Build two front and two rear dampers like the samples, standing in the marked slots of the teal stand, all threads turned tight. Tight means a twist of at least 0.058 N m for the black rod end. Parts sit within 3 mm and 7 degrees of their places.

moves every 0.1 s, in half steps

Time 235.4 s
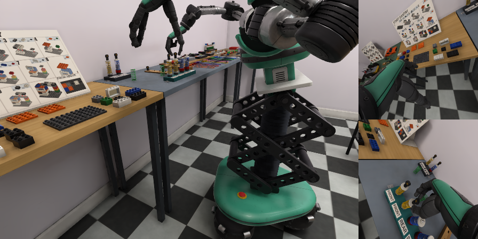C524 R497527529502600501401502486024t515527624i523566626m506567625r490540565l479539559e584474590 L487504390501600500599499487096t515512623i521394624m504394625r487393622l472396602e570500345

R500500503497402500500e512532513
R500500503497402500500e490542510
R498498501497400500500
R501500502497394500500
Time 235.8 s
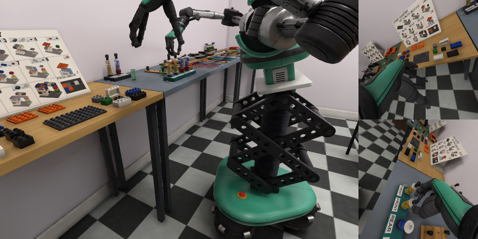C524 R497527530502600501434502425024t515527624i523566626m506567625r490540566l479539559e582482592 L487504390501600500599499487096t515512623i521394624m504394625r487393622l472396602e570500345

R500500500497390500500
R500500500497386500500t500504500i500494500m500495500
R500500500499386498500
R500500500500406500500t500504500i500494500m500495500e425504454
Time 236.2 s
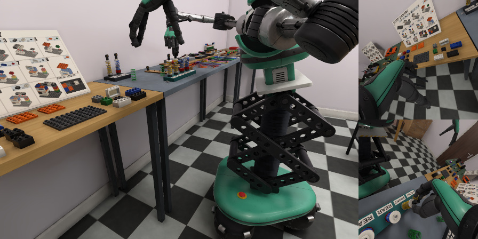C524 R497526530501600500508500400018t515530624i524562626m506563625r490540566l479539559e567488585 L487504390500600500599500487096t515512623i521394624m504394625r487393622l472396602e570500345

R500500500500448500500t500504500i500494500m500495500
Rt500504500i500494500m500495500
Rt500504500i500494500m500495500
Rt500504500i500493500m500495500
